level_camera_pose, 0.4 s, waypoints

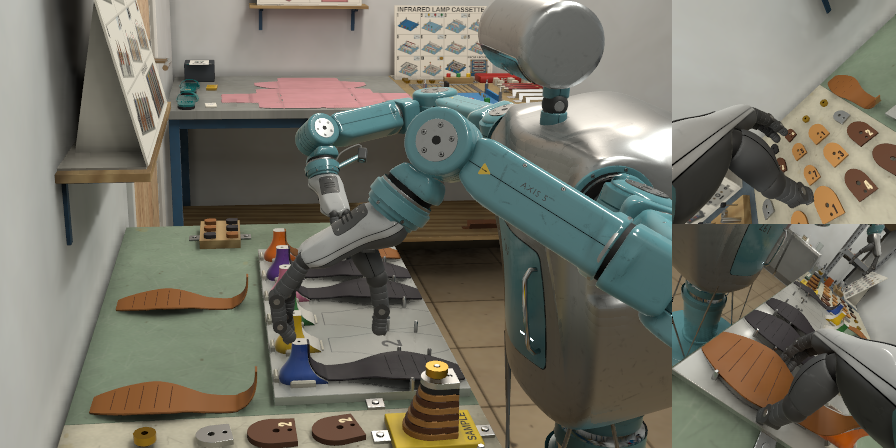R 21 570 1542, 13 99 1, 11 0 -99, 68, tips 15 3 124, 24 89 125, 6 82 125. L 4 395 833, 0 100 0, 99 0 13, 80, tips 15 1 124, 24 -94 125, 6 -94 125. Base. Camera 602, 1 32 95, 100 -2 0
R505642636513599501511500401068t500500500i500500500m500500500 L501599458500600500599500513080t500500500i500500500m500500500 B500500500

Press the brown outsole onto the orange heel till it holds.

R505640636512599500511499401054t500505500i500498500m500496500 L501599458500600500599500512080
